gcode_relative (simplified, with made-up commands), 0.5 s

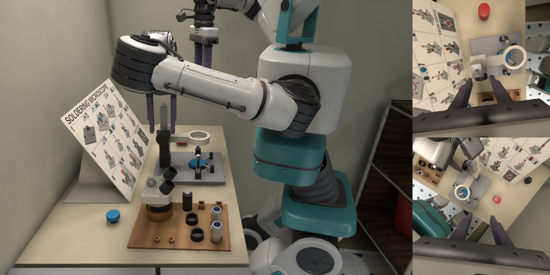R 363 -111 302, 0 1 -100, 70 -72 -1, 53. L 421 90 178, 1 1 -100, -94 -34 -1, 53. Base. Camera 50 805 535, 27 -86 -43, -95 -32 3

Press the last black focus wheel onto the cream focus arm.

T1 G91 G1 X133.2 Y-39.1 Z-47.7 A5.3 B-6.1 C-1.9 S61.0
T2 G91 G1 X-23.3 Y67.1 Z-6.1 A-0.4 B0.2 C0.0 S53.0
